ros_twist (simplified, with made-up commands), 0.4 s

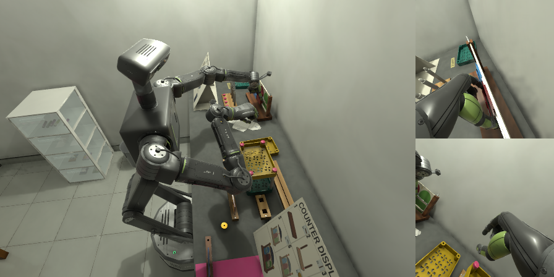R 457 91 286, 52 14 -84, 81 23 54, 13, tips 15 27 125, 15 67 126, 7 43 74, -10 40 66, -21 39 59. L 631 560 98, 33 -9 -94, 4 -99 10, 55, tips 15 3 125, 15 -90 126, 7 -45 63, -10 -43 56, -22 -41 51. Base. Camera 230 -675 925, 0 72 -69, 99 -8 -8

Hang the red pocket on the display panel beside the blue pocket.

right_twist: {linear: {x: 0.000, y: 0.000, z: 0.000}, angular: {x: 0.00, y: 0.00, z: 0.00}}
right_gripper: {position: 0.012}
right_thumb: {thumb_x: 0.000, thumb_y: 0.000, thumb_z: 0.000}
right_index: {index_x: 0.000, index_y: 0.000, index_z: 0.000}
right_middle: {middle_x: 0.000, middle_y: 0.000, middle_z: 0.000}
right_ring: {ring_x: 0.000, ring_y: 0.000, ring_z: 0.000}
right_little: {little_x: 0.000, little_y: 0.000, little_z: 0.000}
left_twist: {linear: {x: 0.001, y: 0.007, z: -0.020}, angular: {x: 0.03, y: -0.04, z: 0.00}}
left_gripper: {position: 0.040}
left_thumb: {thumb_x: 0.000, thumb_y: 0.000, thumb_z: 0.000}
left_index: {index_x: 0.000, index_y: 0.000, index_z: 0.000}
left_middle: {middle_x: 0.000, middle_y: 0.000, middle_z: 0.000}
left_ring: {ring_x: 0.000, ring_y: 0.000, ring_z: 0.000}
left_little: {little_x: 0.000, little_y: 0.000, little_z: 0.000}
cmd_vel: {linear: {x: 0.000, y: 0.000}, angular: {z: 0.000}}
